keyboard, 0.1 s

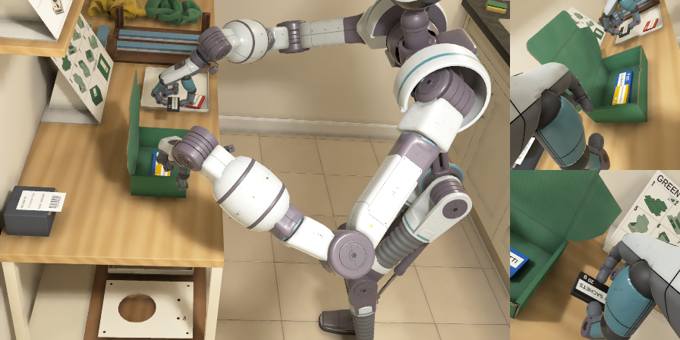R -142 1139 1779, -2 100 0, -100 -2 -6, 20, tips 24 30 133, 26 86 135, 9 56 78. L -104 1092 1356, -9 99 14, 54 17 -83, 23, tips 24 -28 133, 25 -89 135, 9 -54 93. Base. Camera 1246, 7 61 79, 99 -11 0

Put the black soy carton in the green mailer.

R> f2 s24 x15
